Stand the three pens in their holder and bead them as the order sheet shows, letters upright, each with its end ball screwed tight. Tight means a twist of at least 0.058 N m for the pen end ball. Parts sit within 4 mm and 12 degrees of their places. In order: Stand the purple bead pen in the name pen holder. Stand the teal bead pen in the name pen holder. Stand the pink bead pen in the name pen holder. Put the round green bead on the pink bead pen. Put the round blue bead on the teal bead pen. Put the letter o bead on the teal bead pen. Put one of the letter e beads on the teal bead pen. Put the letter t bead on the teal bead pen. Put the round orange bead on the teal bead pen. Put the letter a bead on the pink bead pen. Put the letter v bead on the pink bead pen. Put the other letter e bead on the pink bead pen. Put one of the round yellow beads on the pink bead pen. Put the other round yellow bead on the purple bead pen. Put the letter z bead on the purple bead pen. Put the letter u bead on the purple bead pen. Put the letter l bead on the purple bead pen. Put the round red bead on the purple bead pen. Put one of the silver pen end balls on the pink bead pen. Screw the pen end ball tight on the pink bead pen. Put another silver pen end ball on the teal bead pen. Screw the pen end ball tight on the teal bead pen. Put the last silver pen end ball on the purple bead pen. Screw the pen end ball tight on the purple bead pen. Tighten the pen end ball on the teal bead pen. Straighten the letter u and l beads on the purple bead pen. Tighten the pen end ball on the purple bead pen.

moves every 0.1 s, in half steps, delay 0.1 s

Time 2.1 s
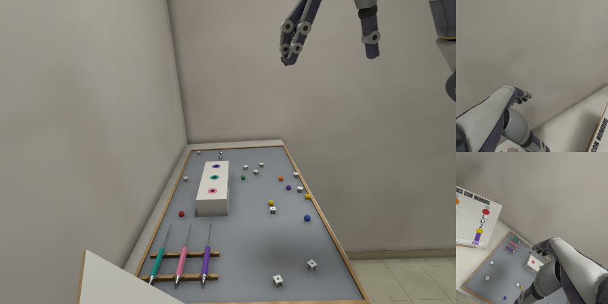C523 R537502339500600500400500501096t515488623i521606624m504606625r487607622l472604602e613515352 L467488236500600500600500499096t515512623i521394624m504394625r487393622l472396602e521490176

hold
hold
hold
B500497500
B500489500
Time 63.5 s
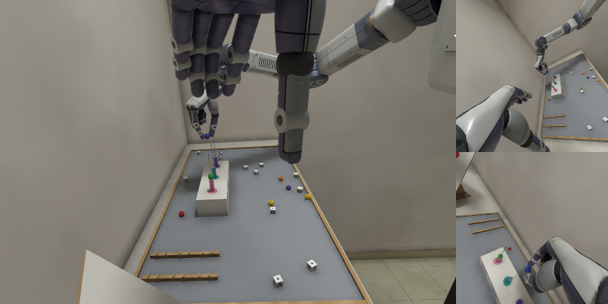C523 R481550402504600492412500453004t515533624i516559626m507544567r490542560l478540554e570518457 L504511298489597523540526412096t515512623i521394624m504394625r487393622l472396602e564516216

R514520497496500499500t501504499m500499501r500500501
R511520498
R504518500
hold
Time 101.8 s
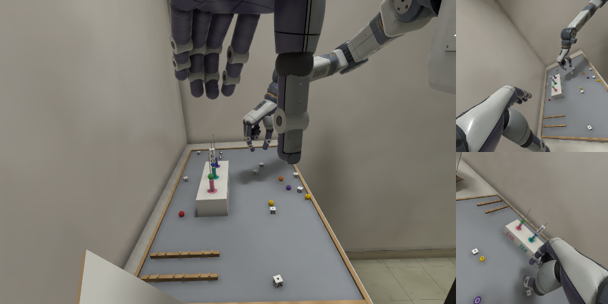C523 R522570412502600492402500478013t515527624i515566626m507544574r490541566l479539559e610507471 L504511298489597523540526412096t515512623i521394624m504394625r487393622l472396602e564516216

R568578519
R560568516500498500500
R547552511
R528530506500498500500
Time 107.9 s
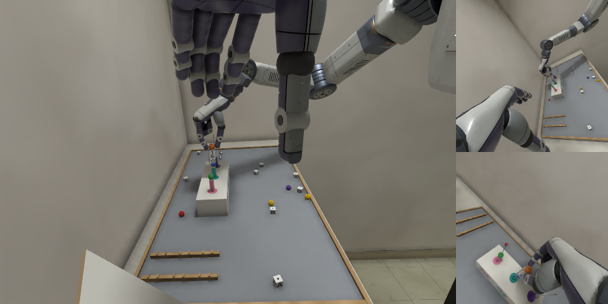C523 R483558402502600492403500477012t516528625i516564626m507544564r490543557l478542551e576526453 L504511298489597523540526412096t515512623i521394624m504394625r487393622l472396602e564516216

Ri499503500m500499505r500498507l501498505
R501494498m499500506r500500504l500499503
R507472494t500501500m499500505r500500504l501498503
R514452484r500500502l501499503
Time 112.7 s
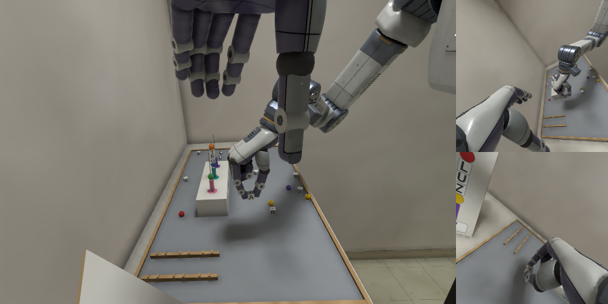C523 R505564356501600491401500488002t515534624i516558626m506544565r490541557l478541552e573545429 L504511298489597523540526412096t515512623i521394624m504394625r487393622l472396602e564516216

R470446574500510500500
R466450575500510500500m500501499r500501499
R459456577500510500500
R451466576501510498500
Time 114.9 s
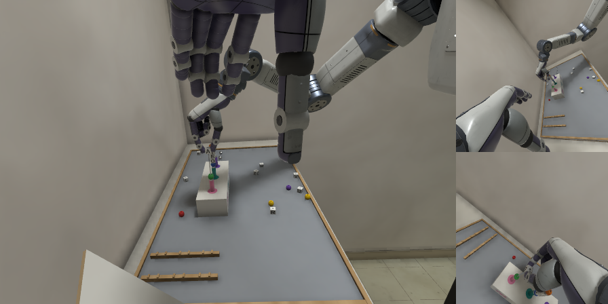C523 R483553383501600491401500490003t515534624i516558626m506545563r490542556l478542551e566534440 L504511298489597523540526412096t515512623i521394624m504394625r487393622l472396602e564516216

hold
hold
hold
R500518500
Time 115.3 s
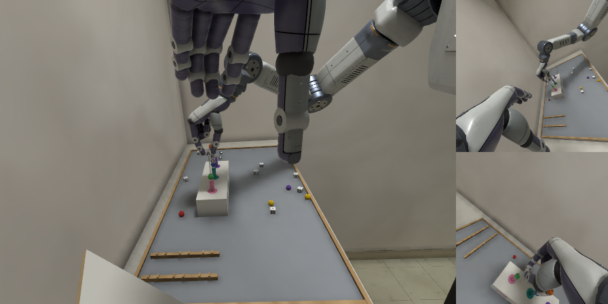C523 R483554383501600491401500490003t515534624i516558626m506545563r490542556l478542551e567534440 L504511298489597523540526412096t515512623i521394624m504394625r487393622l472396602e564516216

R500538500
R501552498
R500554500
R500542500
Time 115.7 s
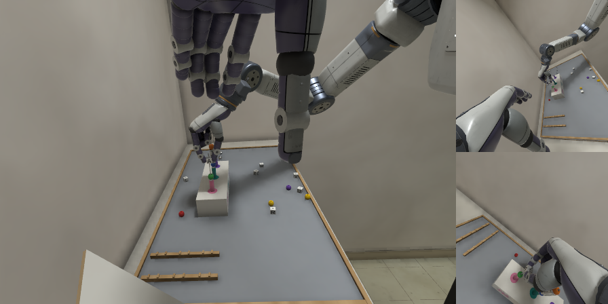C523 R483563383501600491401500490003t515534624i516558626m506545563r490542556l478542551e570537439 L504511298489597523540526412096t515512623i521394624m504394625r487393622l472396602e564516216

R500528500t502509497i501491497r500501500
R500516500t501503499i501497499
Rt500499500i500501500r500499500
R500502500t500497500i500503500r500499500
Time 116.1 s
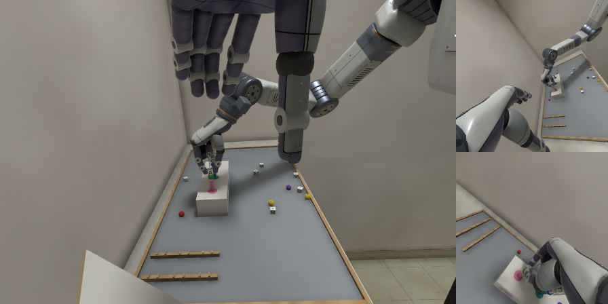C523 R483568383501600491401500490004t515533624i516558626m506545563r490543556l478542551e571538439 L504511298489597523540526412096t515512623i521394624m504394625r487393622l472396602e564516216

Rt499495500i499505500
Rt500493500i499509499m500498503r500500503l500498504
Rt500496500i499506500m500497505r500499504l500499503
Rm500499507r500499507l501498506
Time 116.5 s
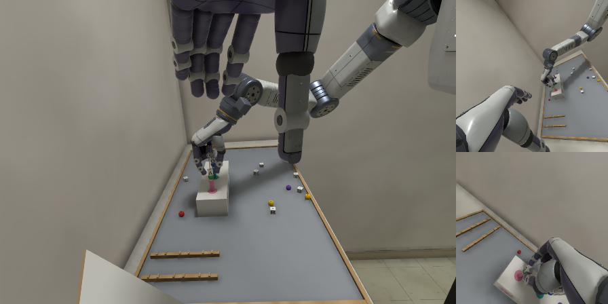C523 R483568383501600491401500490012t515527624i515565625m506544565r490541558l478540553e572538439 L504511298489597523540526412096t515512623i521394624m504394625r487393622l472396602e564516216

R500494500t500501500
R500470500i500499500m500500504r500500504l500500503
R500442500m500500502l500500502
R499418502500498500500m500500502r500500502l500500502
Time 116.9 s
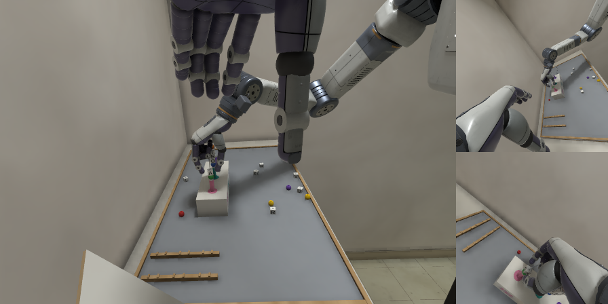C523 R483564383501600491401500490013t515527624i515567626m506542571r491541564l478539558e570537440 L504511298489597523540526412096t515512623i521394624m504394625r487393622l472396602e564516216

R503412503500494500500m500500502
R514438507501484498500m500500502
R530474517501472498500m500501502
R546506525501464498500
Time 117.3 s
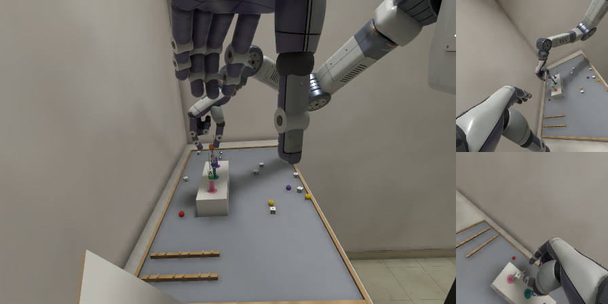C523 R485549384502600492402500481012t515527624i515567626m507542573r491540566l479539559e568531444 L504511298489597523540526412096t515512623i521394624m504394625r487393622l472396602e564516216

R557524531500462496500
R562534534500462496500
R564538534501464498500
R564538534501464498500
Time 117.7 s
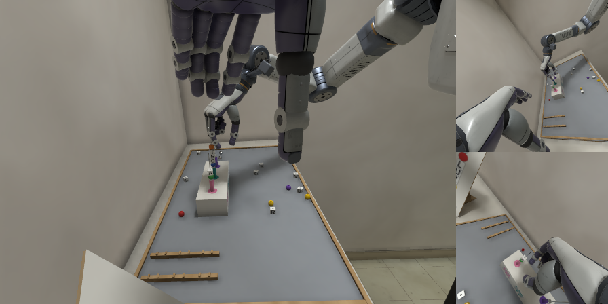C523 R497554391506600494411502455013t515527624i515567626m507543574r491540566l479539559e581527455 L504511298489597523540526412096t515512623i521394624m504394625r487393622l472396602e564516216

R564538534501462496500
R562538534501464498500
R564540534501464498500
R564540534501462498500
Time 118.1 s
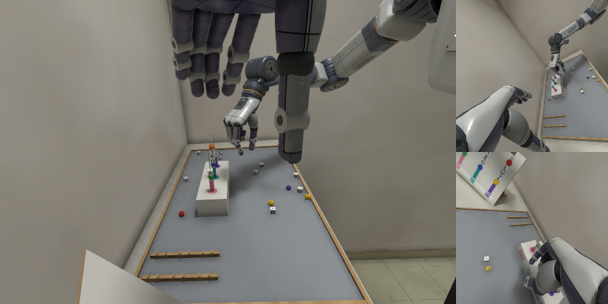C523 R512563399508600497427504432013t515527624i515567626m507543574r491540566l479539559e593519464 L504511298489597523540526412096t515512623i521394624m504394625r487393622l472396602e564516216

R564538534501462498500
R566540535501464496500
R566540535503464497500
R564540534503462499500
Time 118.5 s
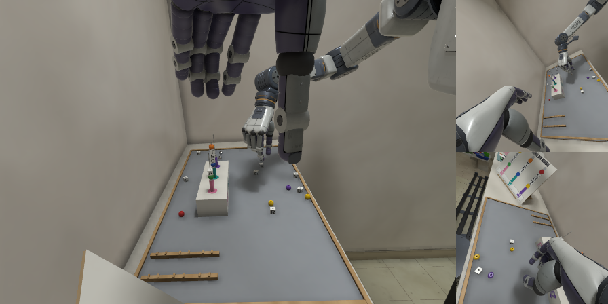C523 R526571406511599500448506415013t515527624i515567626m507543574r491540566l479539559e601510470 L504511298489597523540526412096t515512623i521394624m504394625r487393622l472396602e564516216

R564538534503462499500
R566540535503462499500
R565538532503464499500
R559536530501466498500
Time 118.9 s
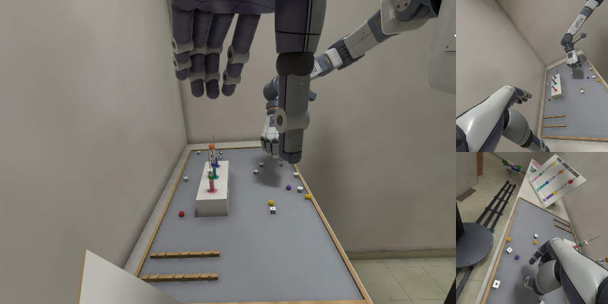C523 R540580414510599505474508404013t515527624i515567626m507543574r491540566l479539559e605502473 L504511298489597523540526412096t515512623i521394624m504394625r487393622l472396602e564516216

R550530525501472498500
R529516515501484498500
hold
R500500500
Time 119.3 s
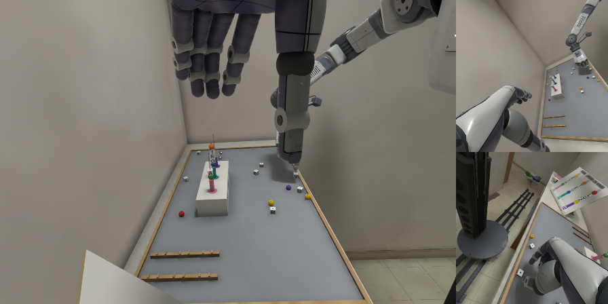C523 R549585418510599507491508401013t515527624i515567626m507543574r491540566l479539559e607499474 L504511298489597523540526412096t515512623i521394624m504394625r487393622l472396602e564516216

hold
hold
R501522503502502501500
R503544503501504503500
R503546503
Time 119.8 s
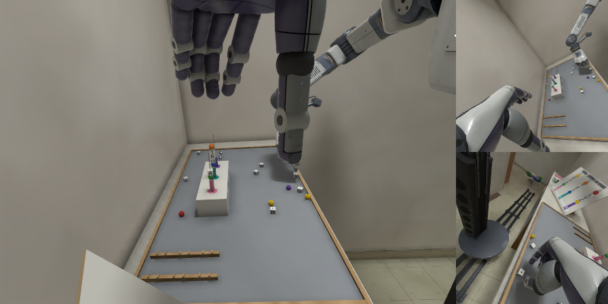C523 R549588418510599508490509401013t515527624i515567626m507543574r491540566l479539559e607503473 L504511298489597523540526412096t515512623i521394624m504394625r487393622l472396602e564516216

R503534503500502500500t500505500i500493500
R501520503
R500510500t500505500i501493500
Rt500505500i501493500
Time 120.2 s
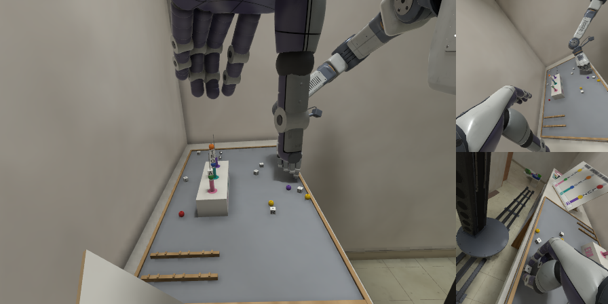C523 R549594419509599508488509401006t515532624i515561626m507543574r491540566l479539559e608506471 L504511298489597523540526412096t515512623i521394624m504394625r487393622l472396602e564516216

Rt500505500i501493500
Rt500503499i500495498
Rt501507497i501492496m500500498r499500498l500500499
R498498499t501512496i502488495m500500497r500500497l501500497
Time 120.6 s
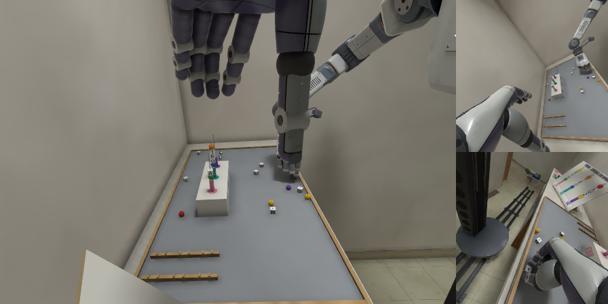C523 R549594419509599508488509401003t515532625i516558626m507543574r491540566l479539559e608506471 L504511298489597523540526412096t515512623i521394624m504394625r487393622l472396602e564516216

R489476494i502489496m500500497r500500497
R476452485500498500500m500500497r500500497l501501497
R453442470i502489496m500500497r500500497l501500498
R435444457500498500500m500500497r500500497l500500498
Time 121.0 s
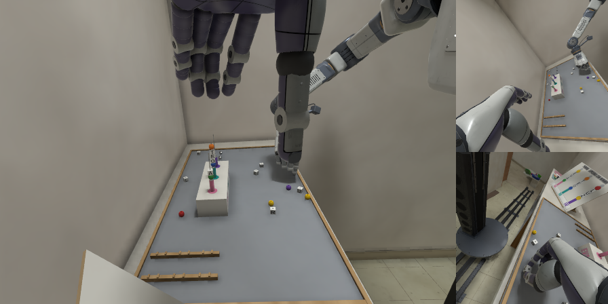C523 R546588417509599508489509401002t515533624i516557626m507544570r490540562l479540556e605507471 L504511298489597523540526412096t515512623i521394624m504394625r487393622l472396602e564516216

R424444451500496500500t502511496m500500497r500500497l500500498
R422442450500496500500
R424442453500496500500m500500497r500501497l500501498
R426442452500496500500
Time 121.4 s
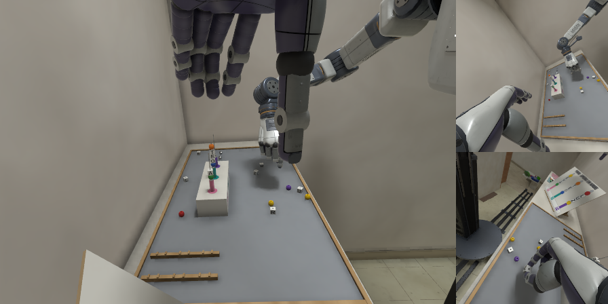C523 R529575406509599508491509401002t515533624i516557625m507544567r490540559l479540554e592518464 L504511298489597523540526412096t515512623i521394624m504394625r487393622l472396602e564516216

R428444452m500500497l500501498
R426444452500498500500r499501499
R426444452500496500500
R424442451500496500500m500501498r499501499l500501499
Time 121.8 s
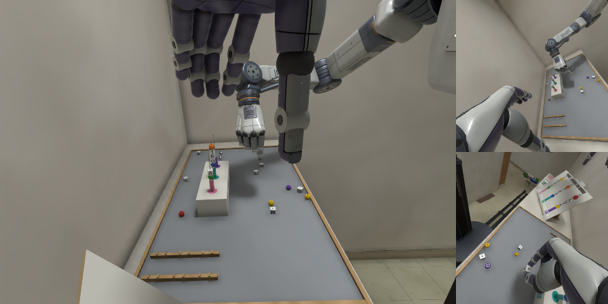C523 R514563396509599508494509401002t515533624i516557625m507544564r490542557l478541551e574524455 L504511298489597523540526412096t515512623i521394624m504394625r487393622l472396602e564516216

R424444453500496500500
R422446452500496500500
R419452453499496502500
R417464459501496503500
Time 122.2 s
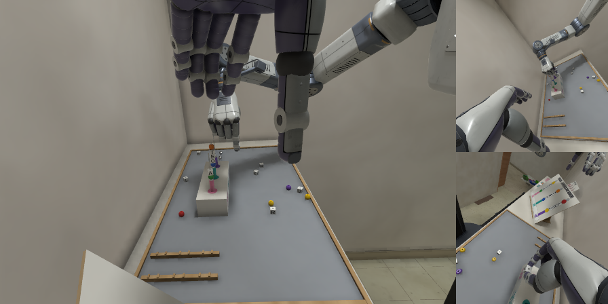C523 R497551385509599508497508400003t515533624i516557625m507545562r490542556l478542551e555522442 L504511298489597523540526412096t515512623i521394624m504394625r487393622l472396602e564516216

R423486472
R436504483500498500500
R464508493500498500500
hold
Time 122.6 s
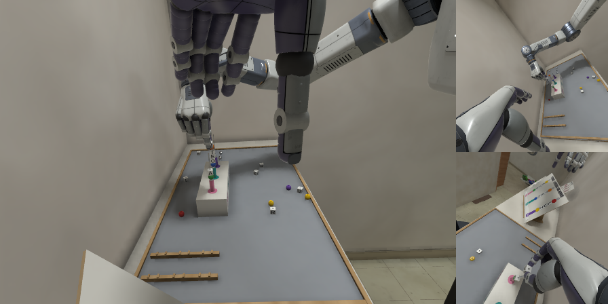C523 R482548380509599509499509400003t515533624i516557625m507545562r490542556l478542551e545518432 L504511298489597523540526412096t515512623i521394624m504394625r487393622l472396602e564516216

R501502503
hold
R500500500
hold
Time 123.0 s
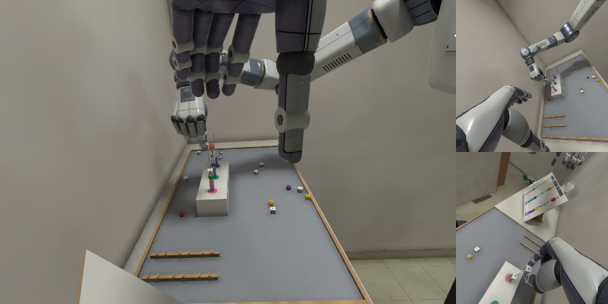C523 R481549380508599509499509400003t515533624i516557625m507545562r490542556l478542551e545519433 L504511298489597523540526412096t515512623i521394624m504394625r487393622l472396602e564516216

hold
hold
R504502508496488500500
R508506514494478500500
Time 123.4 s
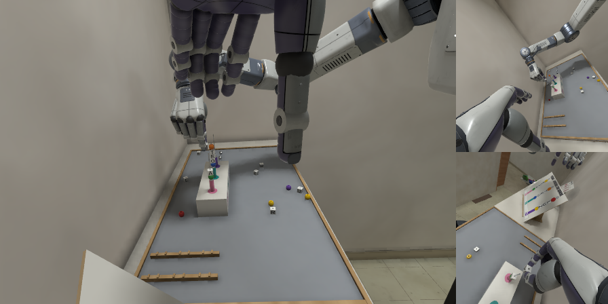C523 R481549380508599509500509400003t515533624i516557625m507545562r490542556l478542551e545519433 L504511298489597523540526412096t515512623i521394624m504394625r487393622l472396602e564516216

R508514514496480499500
R504518508498488499500
R501516503
R500510500
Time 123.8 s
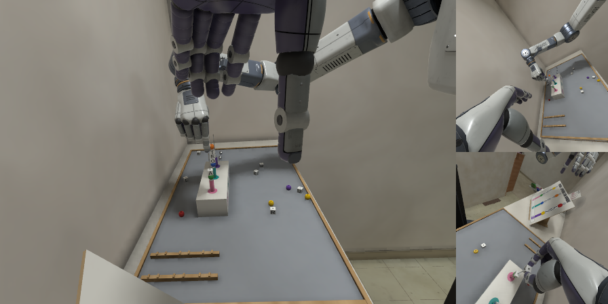C523 R482552382508599507513506401003t515533624i516557625m507545562r490542556l478542551e545519432 L504511298489597523540526412096t515512623i521394624m504394625r487393622l472396602e564516216

R500508500
R500508500
R500506500
hold
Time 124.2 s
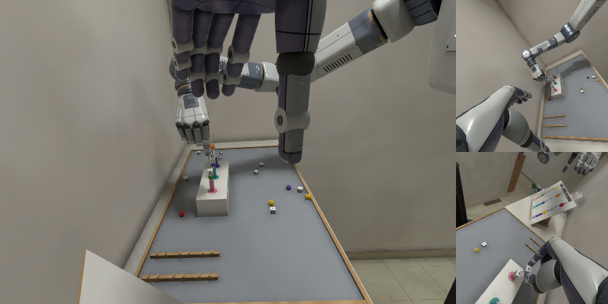C523 R482553382508599507513506401003t515533624i516557625m507545562r490542556l478542551e545520432 L504511298489597523540526412096t515512623i521394624m504394625r487393622l472396602e564516216

hold
hold
R500524500
R500548500
